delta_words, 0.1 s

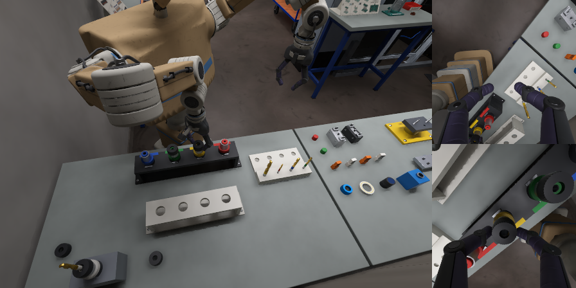R -54 586 427, 0 100 0, -82 0 57, 35, tips 0 -26 146, 0 26 147. L 280 447 612, 0 100 0, 79 0 -61, 33, tips 0 25 146, 0 -25 147. Base. Camera 738, 2 81 59, 100 -2 0

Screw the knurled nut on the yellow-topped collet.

R left 1 cw 26 close 15t500515496i500480493 L right 0 open 1t500501500i500499500 B500500500
